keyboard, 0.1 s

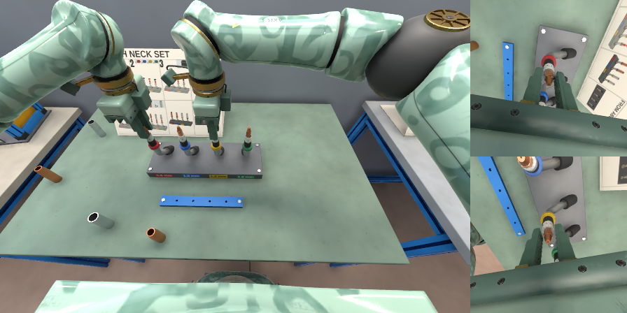R -54 318 313, 0 100 0, 4 0 100, 21. L -234 316 316, 0 100 0, 6 0 100, 20. Base. Camera 507, 0 81 59, 100 0 0

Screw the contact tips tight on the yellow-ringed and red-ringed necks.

R> q12 z5 L> q12 z5
